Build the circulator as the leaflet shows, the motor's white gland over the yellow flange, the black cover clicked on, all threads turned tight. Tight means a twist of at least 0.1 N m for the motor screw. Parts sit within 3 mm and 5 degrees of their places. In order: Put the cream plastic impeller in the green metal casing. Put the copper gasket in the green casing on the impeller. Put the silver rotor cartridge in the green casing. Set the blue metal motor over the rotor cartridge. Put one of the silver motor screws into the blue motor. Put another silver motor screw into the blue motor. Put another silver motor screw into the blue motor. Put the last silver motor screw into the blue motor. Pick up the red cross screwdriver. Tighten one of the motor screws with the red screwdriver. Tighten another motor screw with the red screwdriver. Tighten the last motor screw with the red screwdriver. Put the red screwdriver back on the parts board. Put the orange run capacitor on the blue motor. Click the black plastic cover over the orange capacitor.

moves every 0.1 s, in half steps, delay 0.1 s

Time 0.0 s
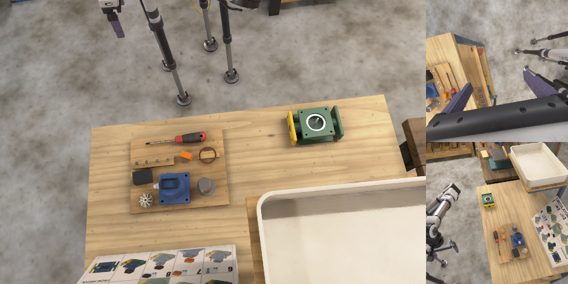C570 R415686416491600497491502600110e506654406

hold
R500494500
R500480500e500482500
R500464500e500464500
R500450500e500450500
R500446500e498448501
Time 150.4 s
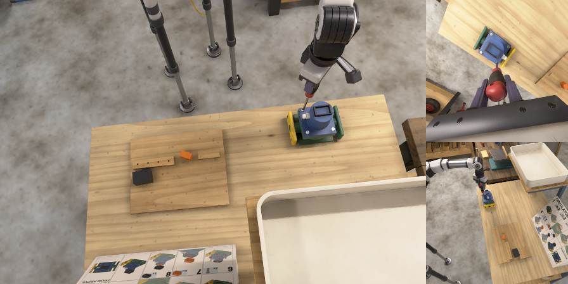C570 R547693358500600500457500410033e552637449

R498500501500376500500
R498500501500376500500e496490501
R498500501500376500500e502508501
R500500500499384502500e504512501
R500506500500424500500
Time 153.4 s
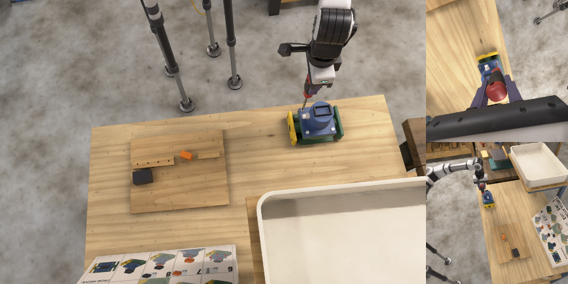C570 R547694358501600500521500598033e555651447

R498508499501630502500e502512501
R498506501501620502500
R498500501
R498494501501504502500
R499494498499440502500
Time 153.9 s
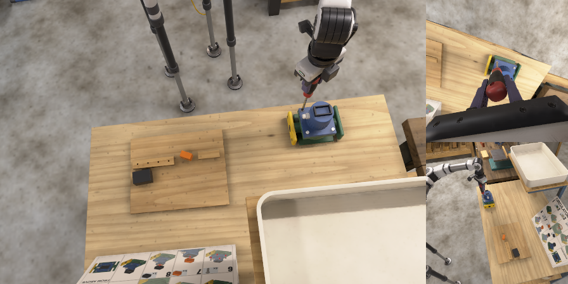C570 R547694358501600500579500561033e555652447

R499494498499400502500
R500498500499380502500
R502500499500376500500
R502500499500376500500
R502498499500376500500
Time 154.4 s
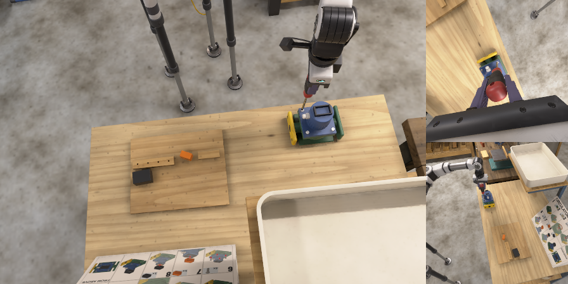C570 R547693358501600500493500600033e554648447

R500500500498376501500
R502500499498376501500
R501500502498376501500
R502498501500376500500
R501498502500376500500
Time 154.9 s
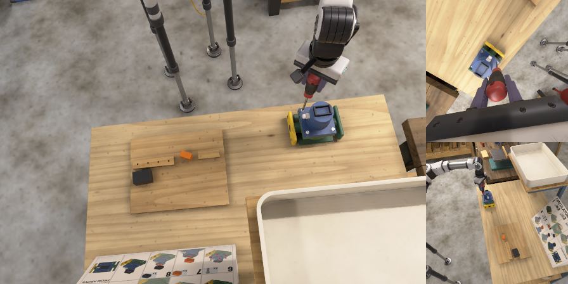C570 R547693358501600500408501539033e553643448

R500500500498376501500e498490499
R501500502498376501500
R501500502498376501500e498492501
R501498502500376500500
R500500500501376502500
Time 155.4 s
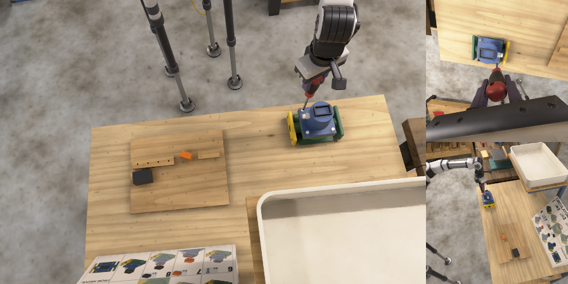C570 R547693358500600500423501437033e552640449

R500500500500376500500
R498500501500376500500
R498498501498376501500e495484504
R498498501498376501500e499496504
R498500501498376501500e505510503
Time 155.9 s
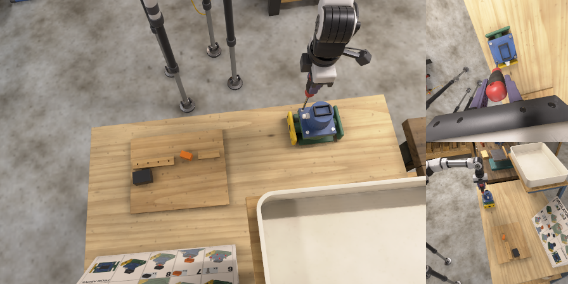C570 R547693358500600500521500402033e551635449

R498502501500384500500
R500506500501424502500
R500510500
R500510500500494500500
hold
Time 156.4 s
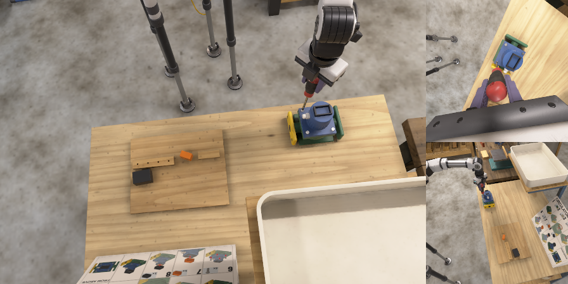C570 R547694358500600500569500428033e551635449

hold
hold
R500506500502550501500
R502506499502600501500
R502506499502628499500
R502506501500630500500
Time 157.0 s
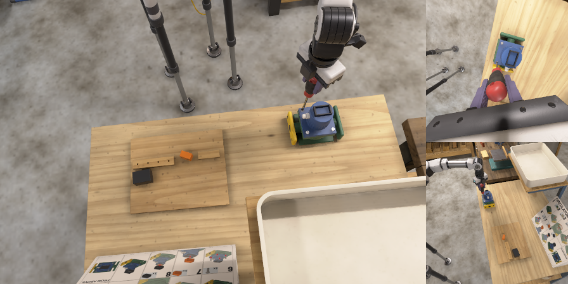C570 R547694358500600501533501406033e552638449

R502506501500630500500
R502506499500628500500e510534497
R502506499502628499500
R501506498500630500500
R501506498500630500500
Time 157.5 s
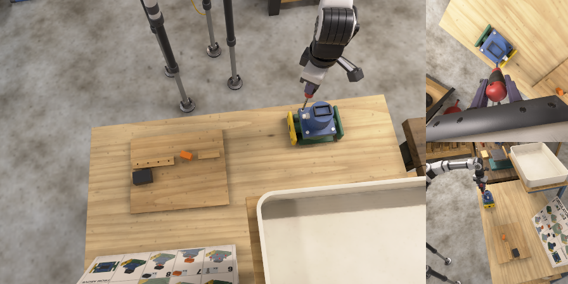C570 R547694358500600501430501429033e554645448

R501506498500630500500
R501506498500628500500
R499506498500628500500
R499506498498630501500
R499506498498630501500
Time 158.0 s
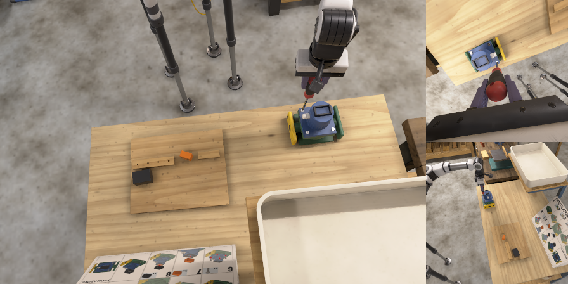C570 R547694358501600501405501532033e554649447

R499506498498630501500
R498506499500630500500
R498508499500630500500
R498508499501630502500
R499508498501630502500
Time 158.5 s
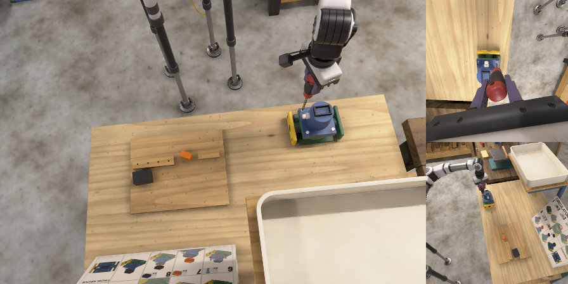C570 R547694358502600500488500599033e555652447

R499508498501630502500e500494506
R498508501501630502500
R498506501501618502500
R498500499501566502500
R499494498501502502500
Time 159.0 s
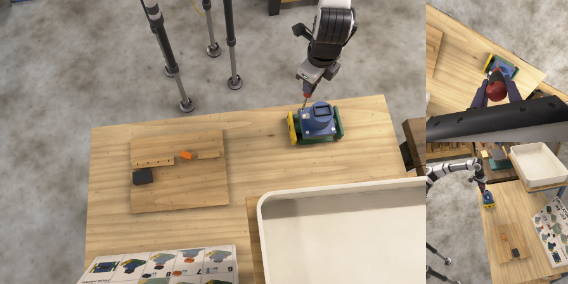C570 R547694358501600500580499560033e555652447

R498494499499440502500
R498494501499400502500
R500498500499382502500
R504500499498378501500
R502500499500376500500
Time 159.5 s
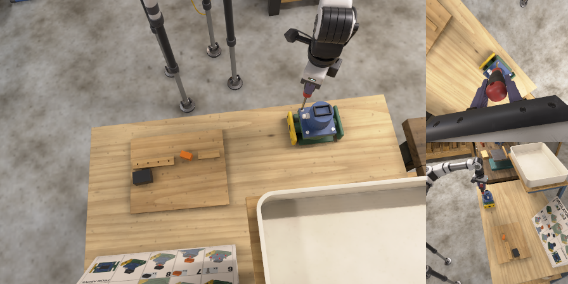C570 R546693358500600500525500597033e554648448

R502500499500376500500
R500498500500376500500
R502498499498376501500
R502500501498376501500
R502500501498376501500
